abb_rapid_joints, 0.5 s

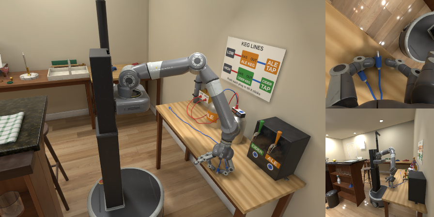R joints 14 71 -35 85 25 46 155, 483 -399 764, -18 -11 -98, -68 73 4, 24, tips 0 -25 157, 30 125 157, 0 23 160, -30 125 157. Torso joints 834. Base. Camera -102 -1112 1610, 28 84 -47, 95 -30 4
MoveAbsJ [13.7,71.3,-35.0,85.5,24.6,46.2,155.5], vmax, fine, tool0;
g_MoveTo 23.8;
Set_thumb [0.0,-24.5,156.8];
Set_index [30.3,124.7,156.9];
Set_middle [0.0,22.6,159.7];
Set_ring [-30.3,124.9,156.8];
Set_torso [834.3];
Set_base [0.0,0.0,0.0];

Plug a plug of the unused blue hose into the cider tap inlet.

MoveAbsJ [13.8,71.6,-35.0,85.2,24.6,46.3,155.5], vmax, fine, tool0;
g_MoveTo 11.4;
Set_thumb [0.0,-19.2,158.1];
Set_index [30.3,124.6,156.4];
Set_middle [0.0,14.5,160.3];
Set_ring [-30.3,124.6,156.4];
